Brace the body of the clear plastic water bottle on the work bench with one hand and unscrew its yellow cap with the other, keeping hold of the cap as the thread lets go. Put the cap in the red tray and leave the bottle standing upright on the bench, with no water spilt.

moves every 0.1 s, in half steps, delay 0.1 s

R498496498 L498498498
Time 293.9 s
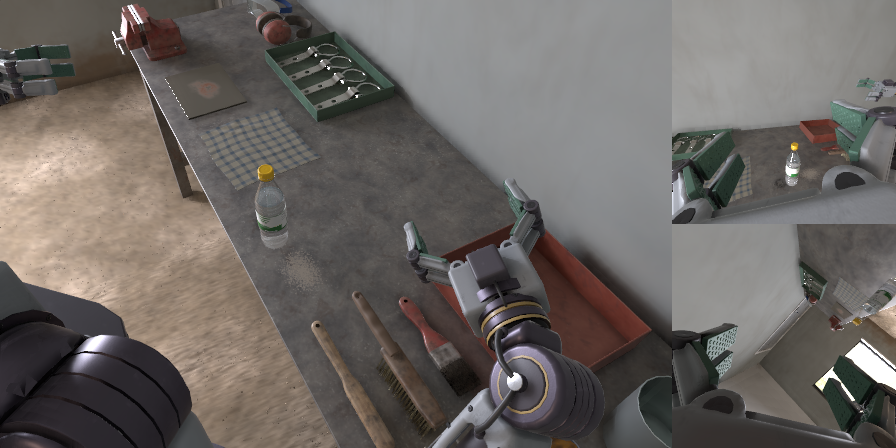C549 R537612354485507599411543483112e484676255 L388612430597508523524466409112e277661353

R497498506497500504500 L500502498
R494502517492502511500 L506510499502502502500
R484506540485504524500 L516526502503504505500
R475510563477508537500 L525542506505506505500
R467514576472512545500 L532550504507506505500
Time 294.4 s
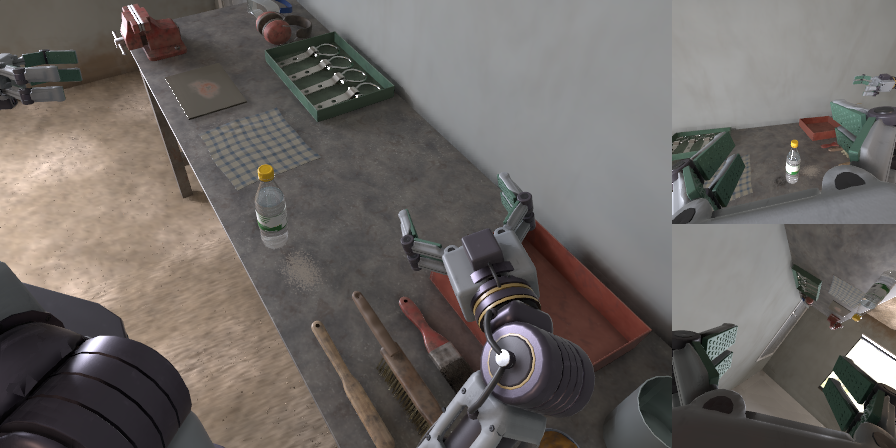C549 R535613360485513598407531482112e487674254 L390616431597509521523468408112e277662353

R461516575469514548500 L534552505507506507500
R458516571471514547500e556474518 L532550502507508507500
R452514566474516543500e552480529 L530550504507508507500
R449514564474518543500e554474530 L530550504507506507500
R445514559472520543500e559466528 L530548502507506507500
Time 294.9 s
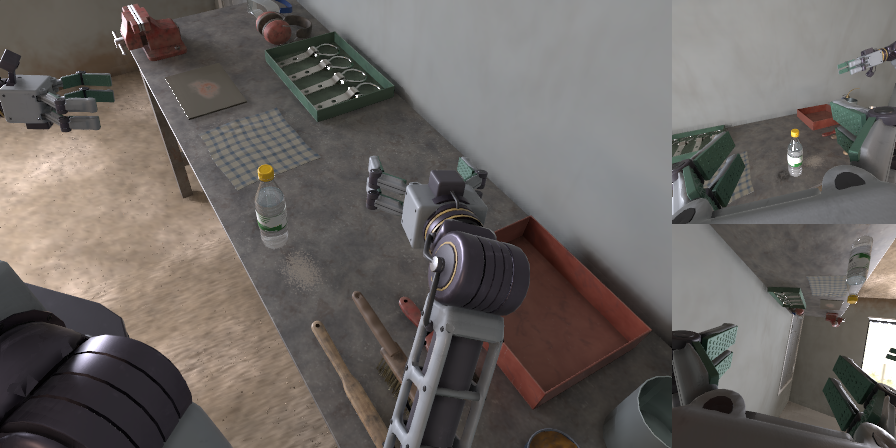C549 R525618380488532594401487492112e501667256 L400630432598514515518476405112e282665355

R444514555474522541500 L528546502505506507500
R443516551474522539500 L528546502505508507500
R441516548474524539500 L530546504505508505500
R439516546475524537500 L530544504507506505500
R437518544477526537500 L530546502507506505500
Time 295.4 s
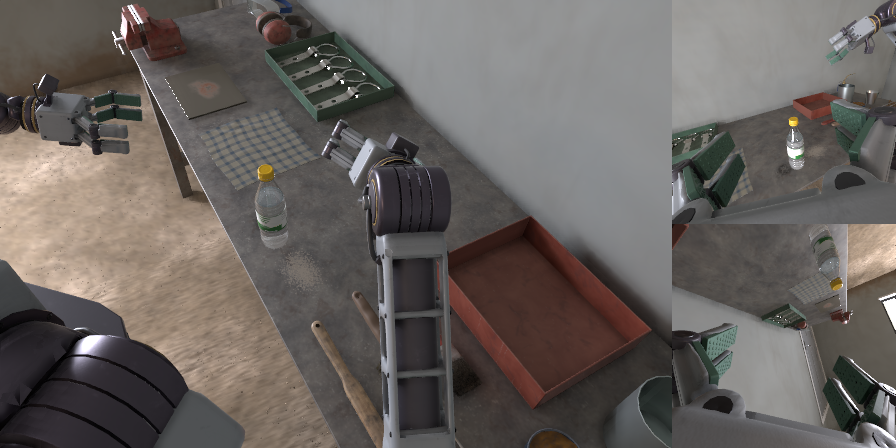C549 R509624396492552585415451521112e518656267 L409644434598519509512482402112e289667358

R438516540477526533500 L528542502507506507500
R441514534480526530500 L526540502505506505500
R443514531480526528500e540456560 L524536501505506505500
R446516529482526528500e541444556 L524536499503506505500
R450518527482526526500e530454559 L522534501503506505500
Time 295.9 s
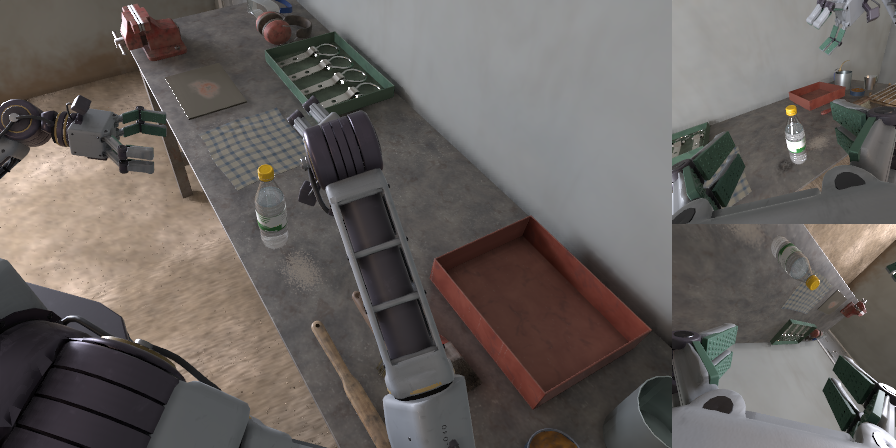C549 R495629406495565576439438550112e528645283 L416655435597523504507488401112e295669360

R450518525483526524500e506488572 L522534501505504505500
R448516525483524524500e487514583 L522534501505504505500
R439522530480530526500 L528540502505506505500
R428530537478540531500 L534548501507508505500
R419538543475548533500 L540556502507510505500e545510512
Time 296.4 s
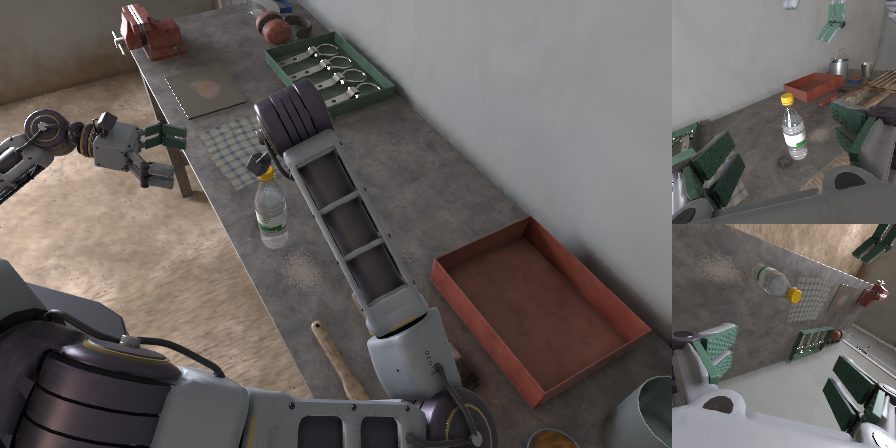C549 R481636414498577564473438574112e524648305 L424666435596527500502493400112e301671363

R419546547473552533500 L544558500507510507500e551510513
R423552546474554529500e429524603 L545558498507510507500e548506515
R436554542474550525500e450500582 L543552498509508505500
R457546532481542518500e476484557 L533540496507508505500
R477532523488528512500e489484535 L523524495
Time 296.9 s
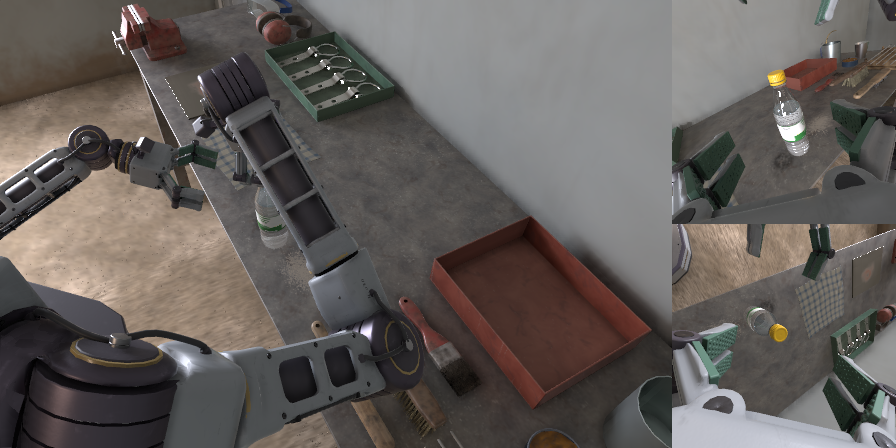C549 R463649426503589545523456587112e510651329 L435681435595531493493499400112e312673365

R490518511495516507500e496492518 L513512496502502502500
R498504502e497496506
Re500498502 L500498498
R498496498500500500500
hold
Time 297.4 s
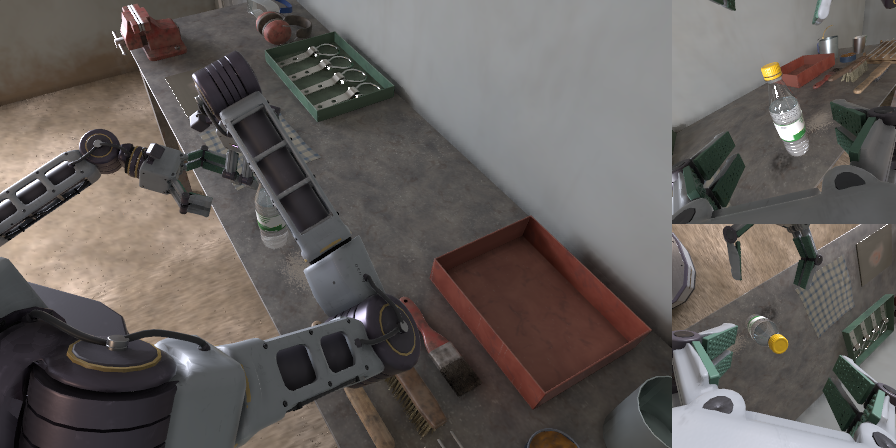C549 R462652427503591542530459586112e510650331 L437683435594532492492500400112e314673366

hold
hold
R500496498
R500494498 L499494496
R500494498
hold
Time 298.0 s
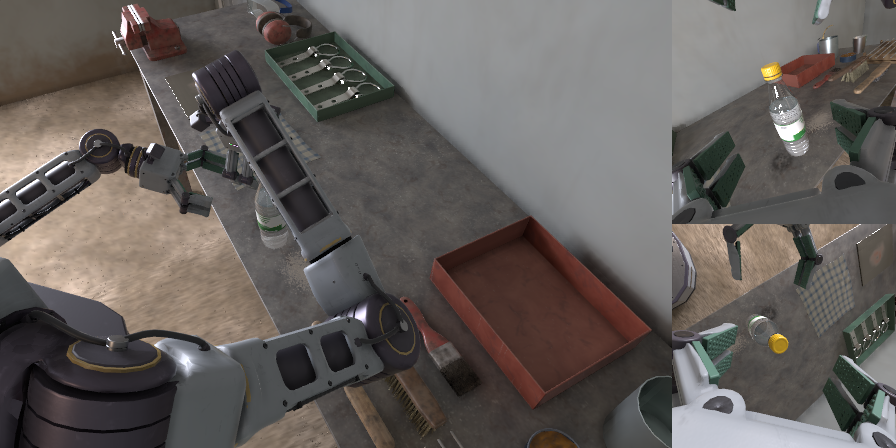C549 R462652428503591542530459586112e509650331 L437683435594532492492500400112e314673366

hold
R500500500496500501460e501492506 L505504497
R499502504492500501460e504482515 L513514496
R503508508484500502460e504470527 L527530494
R504516513476500501466e501462536 L539542493
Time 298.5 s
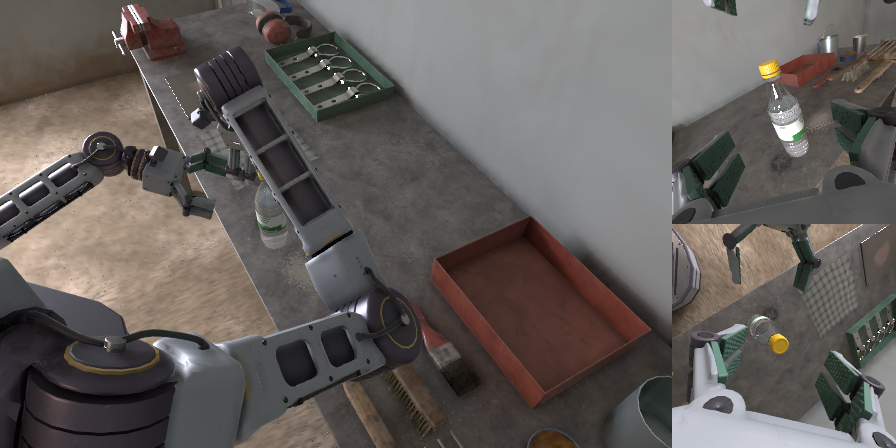C549 R462652428503592538531463588086e510648332 L439685435594532492492500400112e315673366

R506522515469500502500e496456542 L551548493
R504524515467500502500e492456543 L560550492
R503526510465500503500e488458543 L564548491
R501528506467500502500e486462541 L566542491
R499526504476500501500e492466529 L562530492
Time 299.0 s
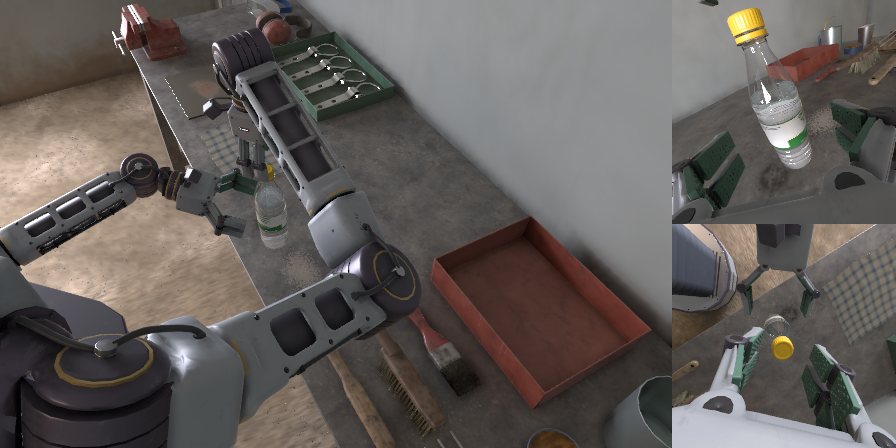C549 R464659432501599510531490594062e509638342 L454698433594532492491500400112e327675365

R500526500484500502500e497472520 L556524492
R500518498492500501500e501480510 L539514493
R500512498e503486505 L523506495
R498504498 L508500497
hold
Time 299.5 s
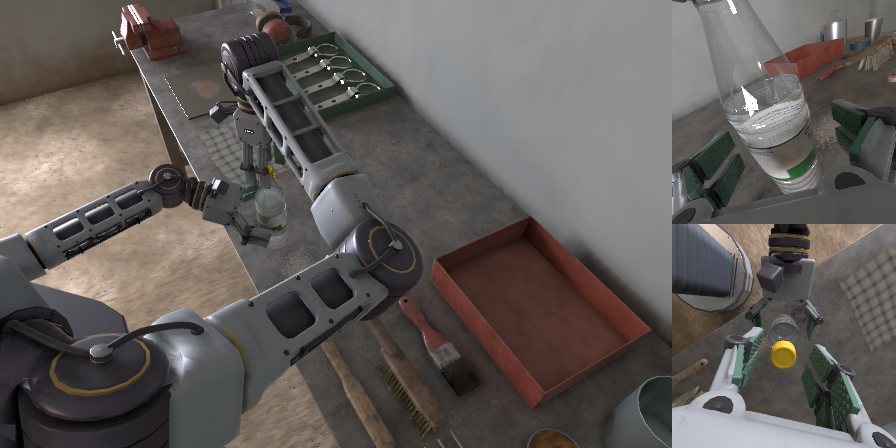C549 R464665433500600500531500595062e509631346 L465703432594532492492500400112e338674366

R496498497
hold
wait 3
R496496497
hold
hold
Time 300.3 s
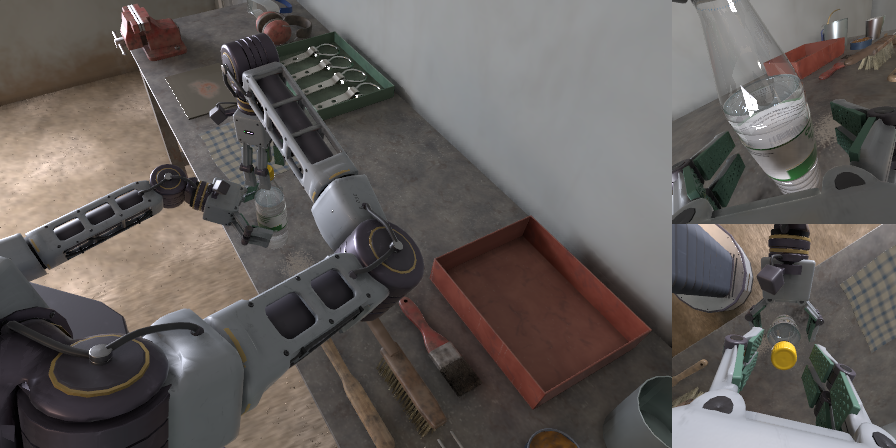C549 R464665433500600500531500595062e509631346 L465703432594533492492500400112e338674366

hold
R498494498 L498498498500500500460
R498492498 L498498498500500500460
R498492498 L498496498500500500460
L498496498500500500460
L498496498500500500477
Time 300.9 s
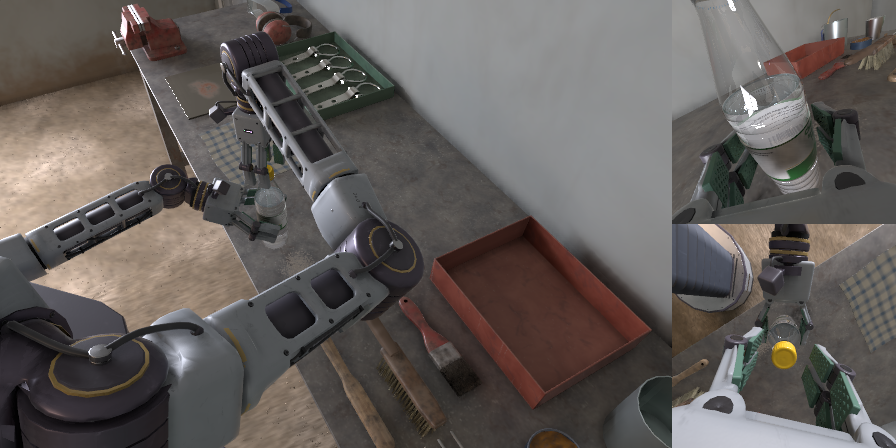C549 R464665433500600500531500595062e509631346 L465704432594533492492500400067e338674366

hold
hold
hold
R498496498500500500460 L498496498502500500494
R498496500500500500460
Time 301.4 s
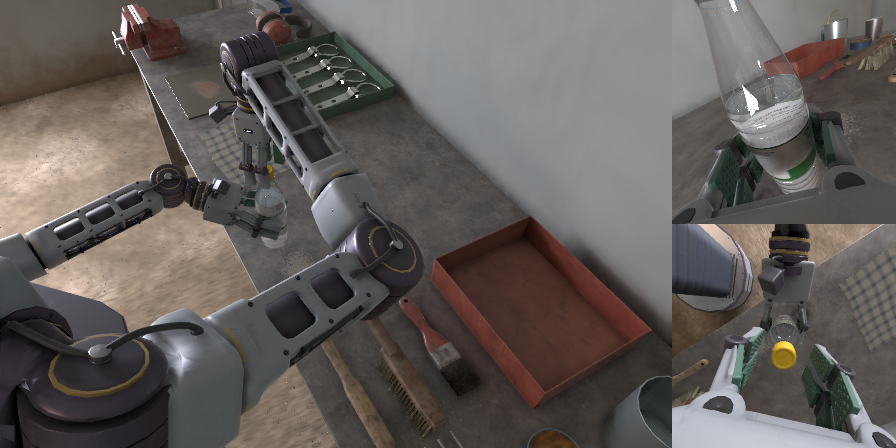C549 R464665433500600500531500595060e510631346 L465703432594533492492500400059e338674366

R498496500500500500460
hold
hold
hold
R498498498500486500500
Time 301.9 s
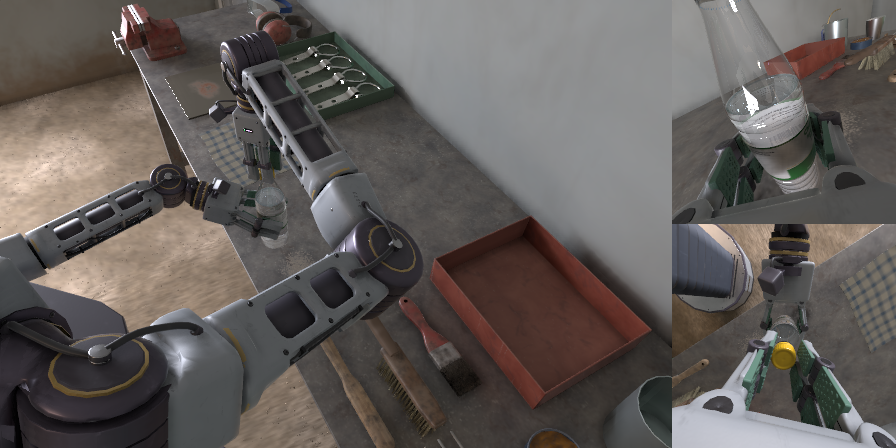C549 R464664433500600500531500595029e509631346 L465703432594533492492500400058e338674366

R498498498500464500500e508478503
R496498497500438500500e520450505
R496498497502416500500e527424506
R498498498500406502500e525414506
R498498498500406502500e517414508
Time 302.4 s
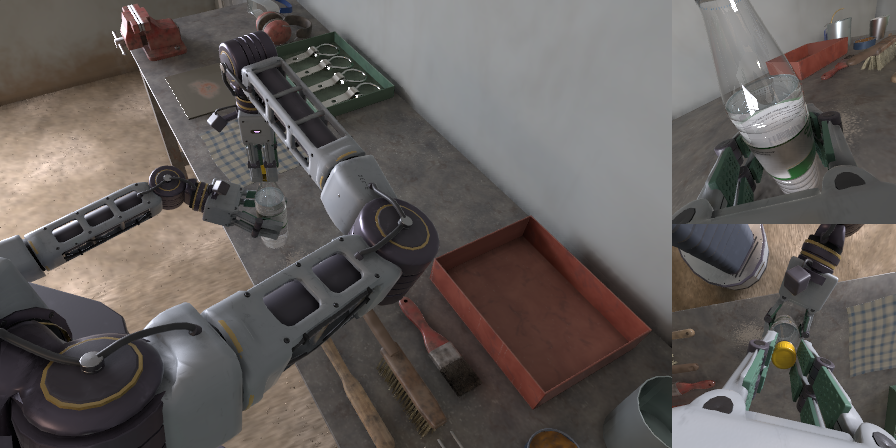C549 R464664433500600500478500598028e515617346 L465703432594533494493500400058e338674366

R498498500500410502500e509434505 L498496498
R498498498500414500500
R498498500500414500500
R498498500500414502500
R498498500500414502500
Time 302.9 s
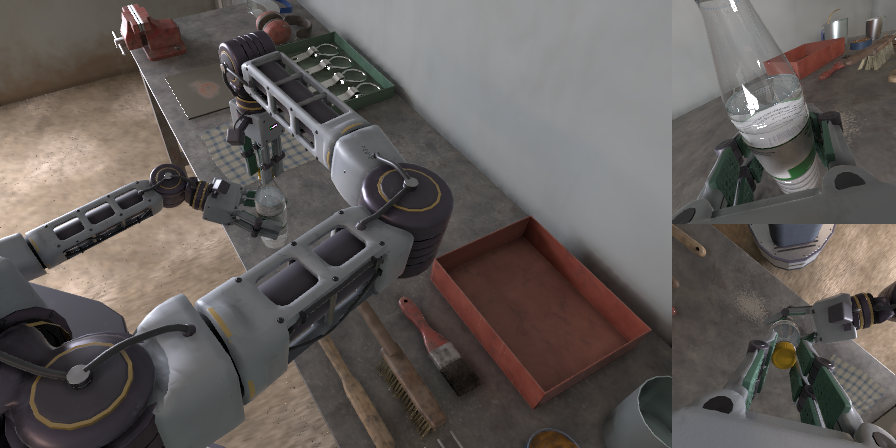C549 R464664433501600500420500560028e516608347 L465703432594533492492499400058e338674367

R498498498500414500500
R498498500500414500500
R498498500500414502500
R498498500500414502500
R496498499500414500500
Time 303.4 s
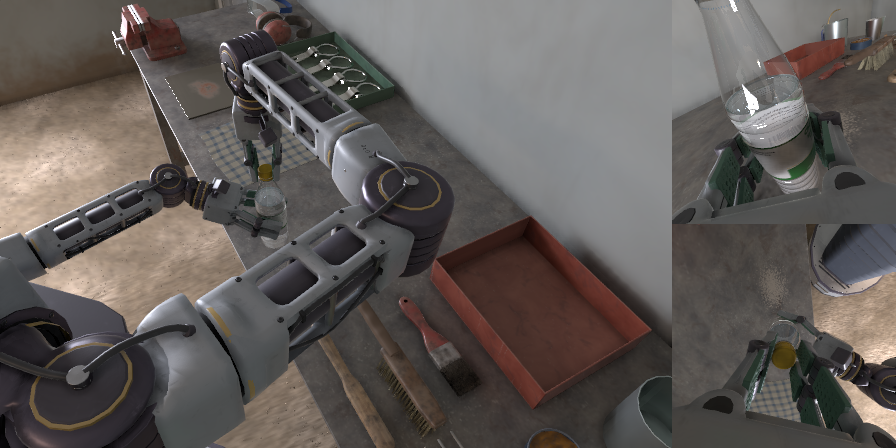C549 R464664433500600500402500479028e517607347 L465703432594533492492499400058e338674367

R496498499500414500500
R496498499500414502500
R496498499500414502500
R496498499500414502500
R496498497500414502500
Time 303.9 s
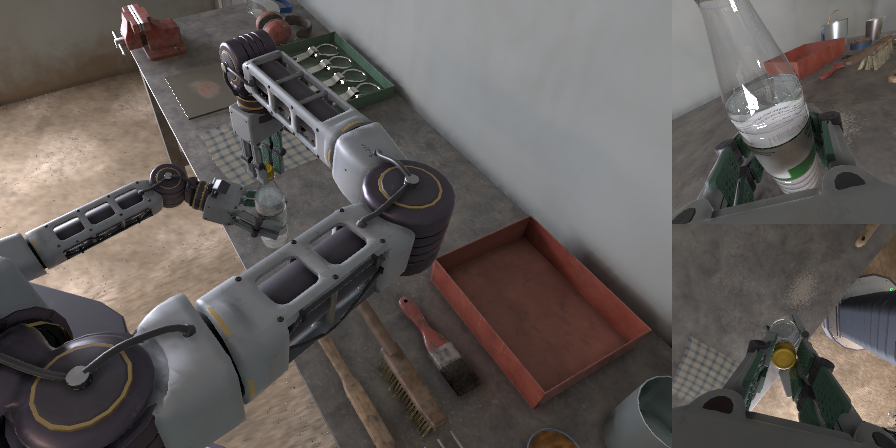C549 R464664433501600500445501417028e517607347 L465703432594533492492499400058e338674366

R496498497500414502500
R496498499500414500500
R494498499498414500500
R496498499498414500500e493496507
R496498497500414502500
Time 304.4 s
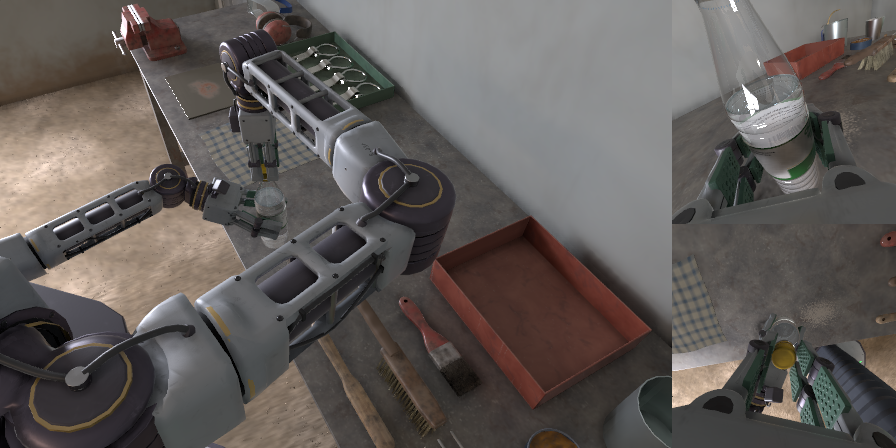C549 R464664433501600500511500401028e517606347 L465703432594532492492499400058e338674366

R496498497500414502500 L498498498502500500500
R496498497500414500500
R496498497498414500500
R496500497498414500500
R496500497500412500500
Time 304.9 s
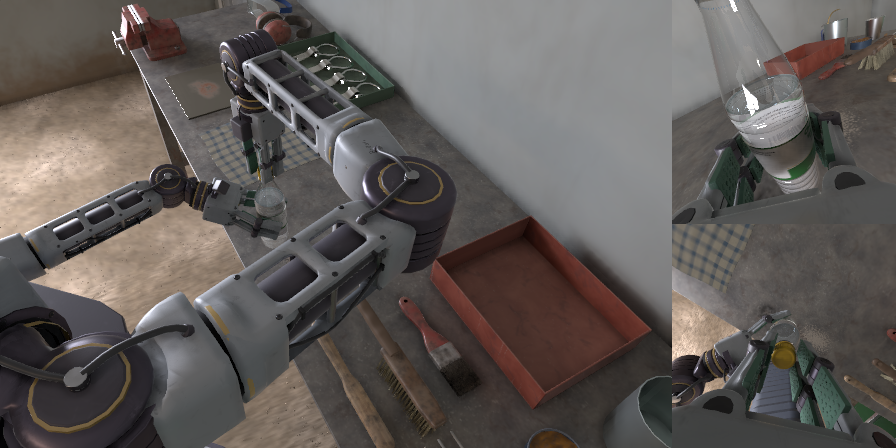C549 R464664433500600501582500442028e517605347 L465703432594533492492500400058e338674366

R496500497500412500500
R498500498498414500500
R498500498498416500500
R498498498500424500500
R496492497500454500500
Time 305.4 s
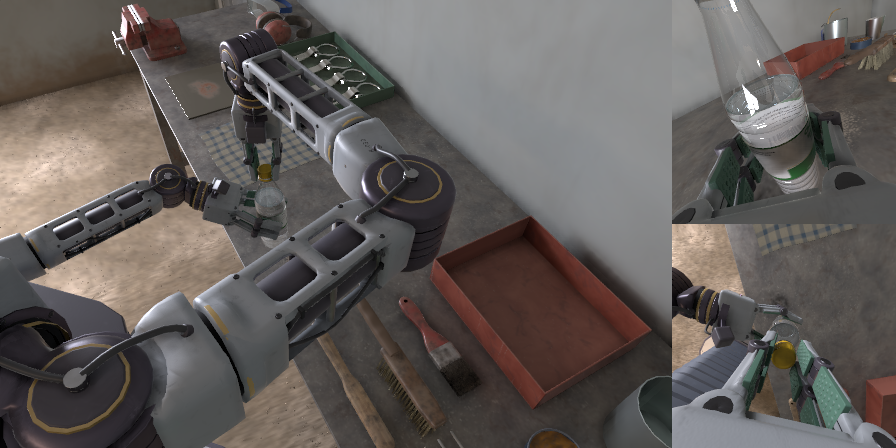C549 R464664433500600500599500514028e517605347 L465703432594533492492500400058e338673366

R498486498
hold
hold
hold
R496484499 L498496498500500500540
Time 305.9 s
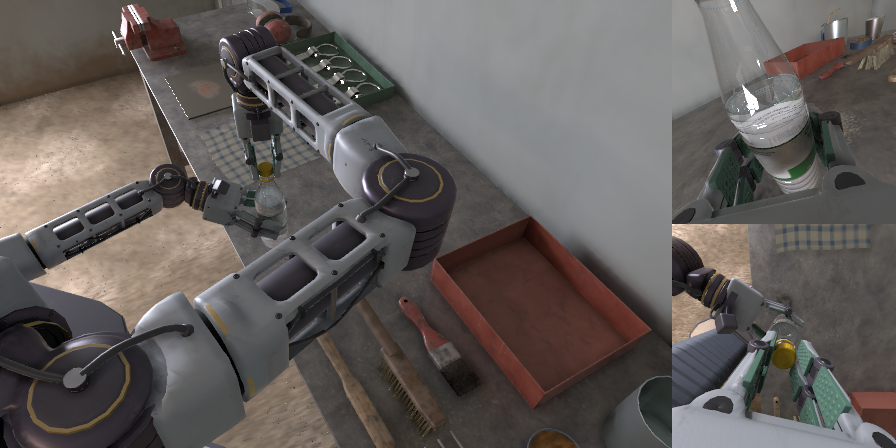C549 R464662433500600500598500521028e517604347 L465703432594533492492500400058e338673366

R498472498 L498496500500500500540
R507468495 L498496500500500498540
R520476489500502500500 L496496497502500498536
R547484480502508498500
R575490470503516494500 L498494498500500500500
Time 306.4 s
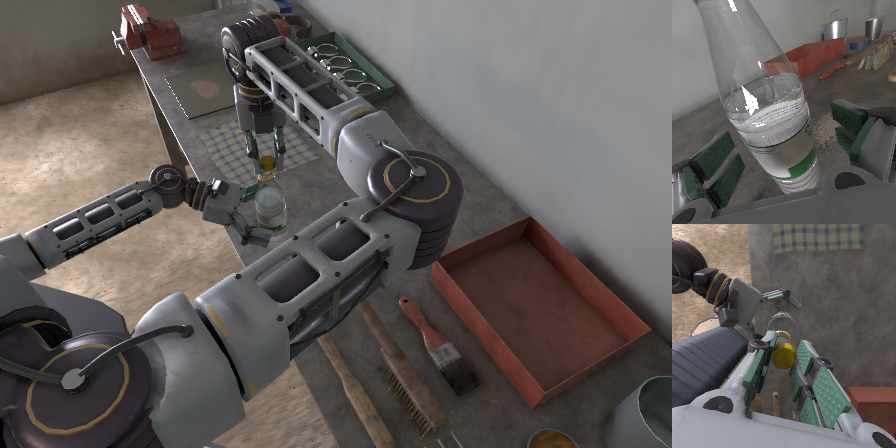C549 R467657432500600500598500520028e518602346 L464704432594532492492500400112e338674366

R594498463505526493500e544488446 L492494499
R601504459507534491500e545494436 L482490500
R602508460510536489500e544498431 L464484501
R600508461510536489500 L449472503
R600514461512536489500 L437472503500500502500
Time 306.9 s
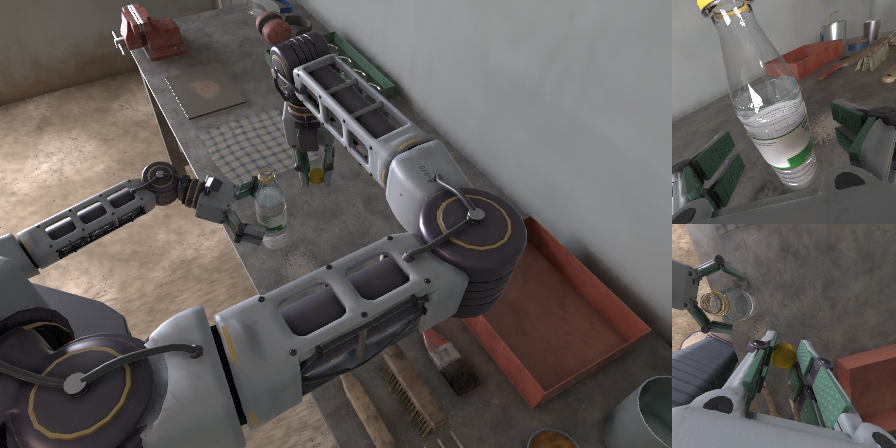C549 R492658422508599506599492493028e530601330 L460701432594533492492500400112e334674366

R600516461511534491500 L435464505501500506500
R601518459513534492500 L437462503502500512500
R601520459513534492500 L439460504502502516500
R600522461513534492500 L441456502501502518500
R600524461515534492500 L443454502501500518500
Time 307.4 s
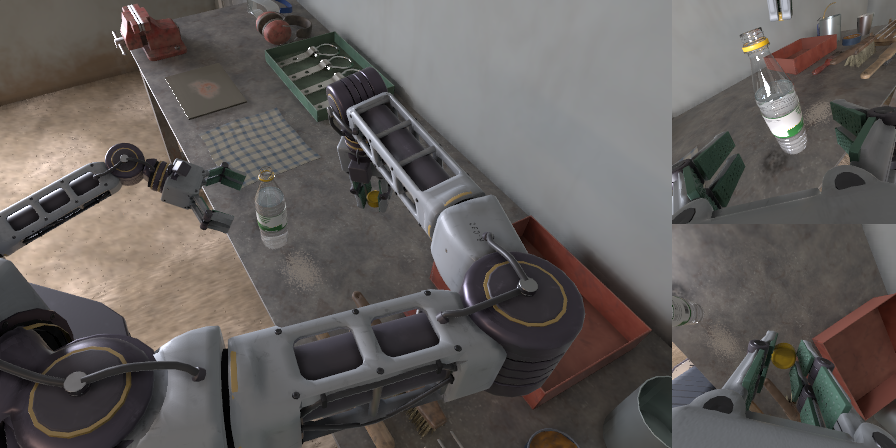C549 R522664412519597514590488459028e539603307 L442692434590543493492500400112e316672369

R600524461517536492500 L449456503501500518500e467474520
R596526461517534494500 L457460502500502516500
R598530461517534494500 L470468500501502510500
R596534461517534494500 L480482501501500506500
R596534463519534495500 L490490499
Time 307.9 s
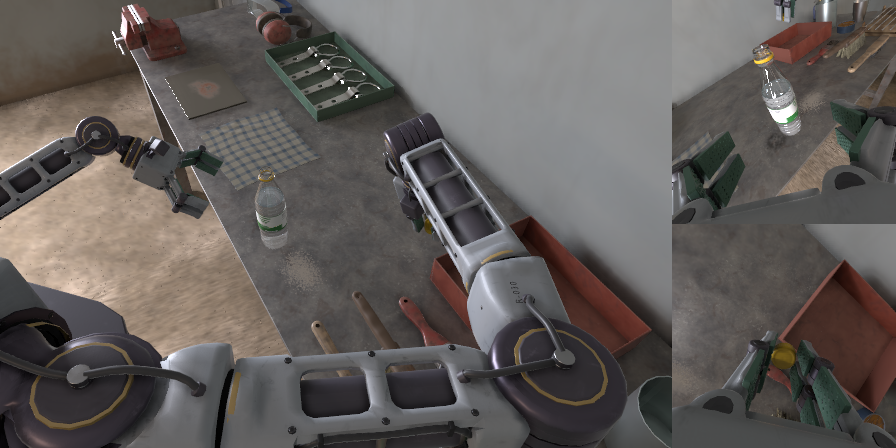C549 R548673402530593520572492431028e541603291 L433683434584554494492500400112e309667372

R594536463519530497500
R594540463517524496500
R590542464512518498500
R588548464
R586554465
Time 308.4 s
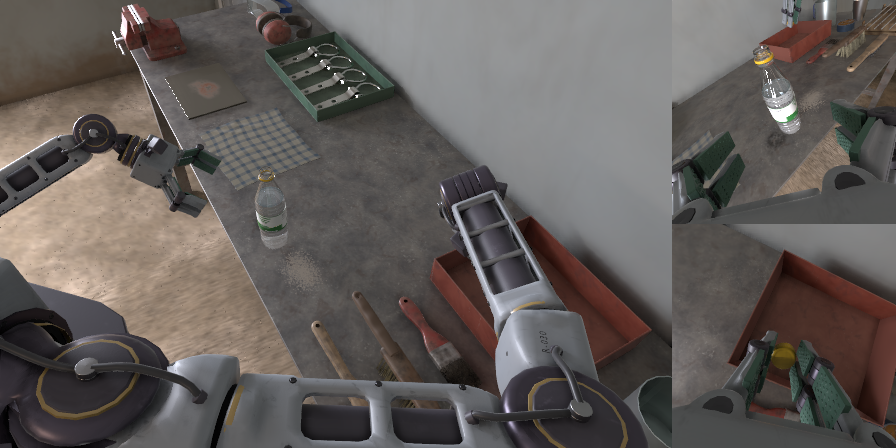C549 R571683394536590525557500418028e541604283 L433683434584554494492500400112e308666373

R581560467
R575568470
R564576473
R551578479e499518534
R532568486
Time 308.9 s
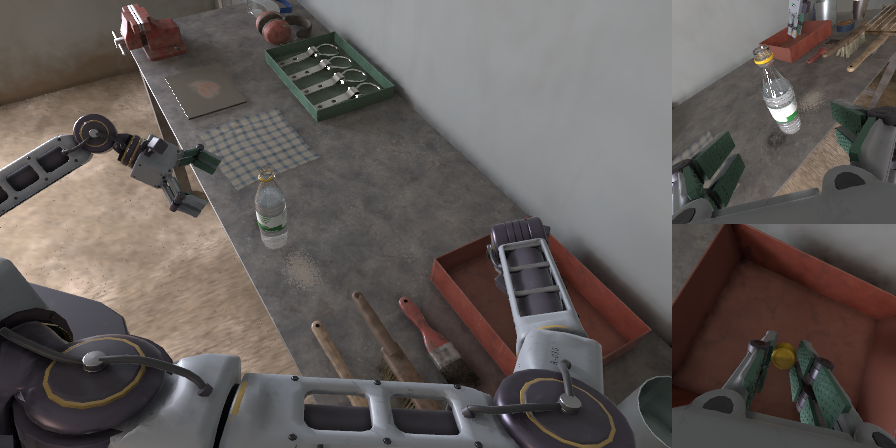C549 R592704385536590525557500418028e541608285 L433683434584554494492500400112e308667373

R515550494
R501534496
R496518499
hold
R498500500
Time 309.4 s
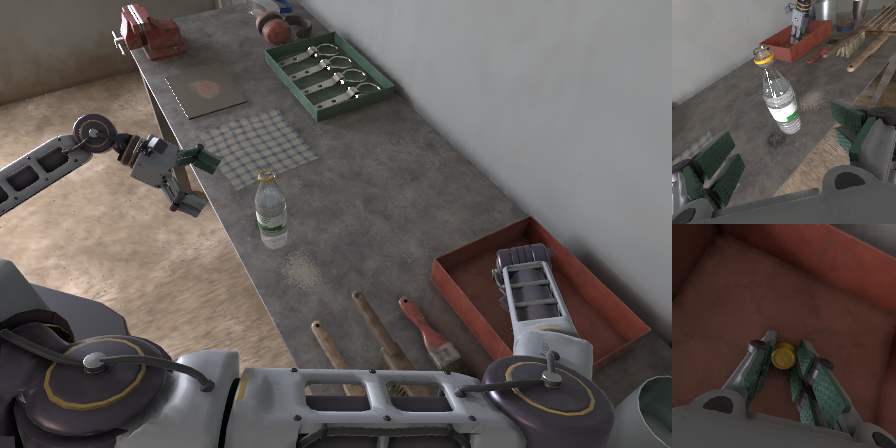C549 R595713385536590525558500418028e541611288 L432683434584554494492500400112e308667373

hold
hold
R498500500500500500533
hold
hold
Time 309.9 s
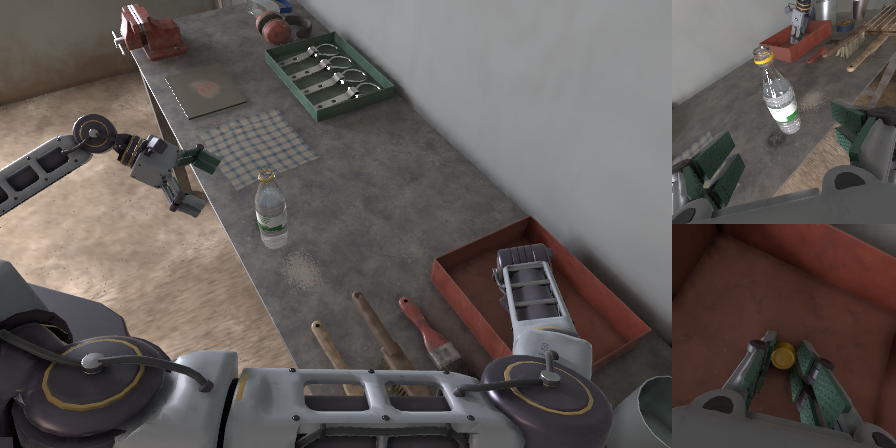C549 R595713385536590525558500418033e541611289 L433683434584554494492500400112e309667373

hold
hold
R496496499
R496490499
R496480499
R496458499
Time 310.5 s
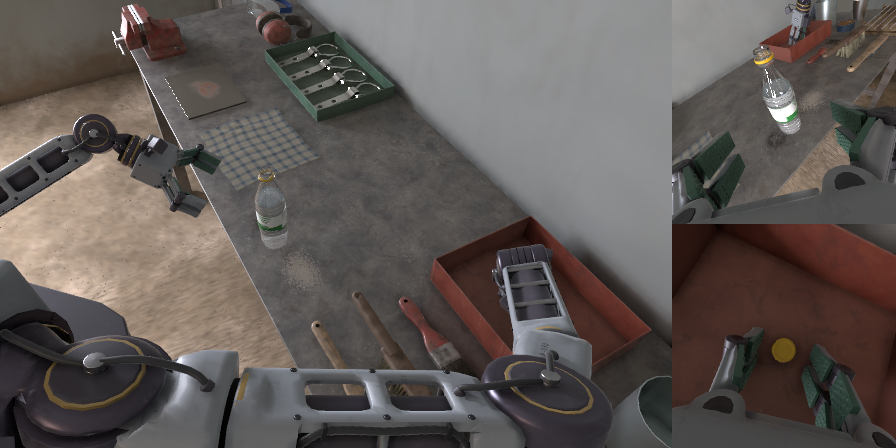C549 R595713385536590525558500418061e541610288 L433683434584554494492500400112e308667373

R494434497
R491414493
R487404490
R483406490
R483414490
